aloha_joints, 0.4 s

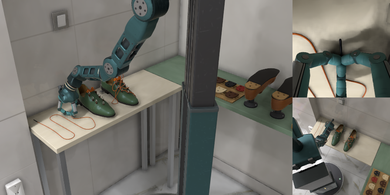R joints 42 27 46 38 -50 114, 469 -281 -1, 0 0 -100, -100 -9 0, 0, tips 0 -8 137, 7 4 137, -7 4 136. Torso joints 789. Base. Camera 149 1215 934, -4 -87 -49, -100 5 -1
[0.734, 0.477, 0.806, 0.660, -0.877, 1.994, 0.00, 0.000, -0.008, 0.137, 0.007, 0.004, 0.137, -0.007, 0.004, 0.136, 0.789, 0.000, 0.000, 0.000]

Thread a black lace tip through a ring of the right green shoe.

[0.735, 0.448, 0.909, 0.623, -0.939, 2.052, 0.00, 0.000, 0.001, 0.132, -0.004, -0.002, 0.130, 0.002, -0.001, 0.130, 0.789, 0.000, 0.000, 0.000]
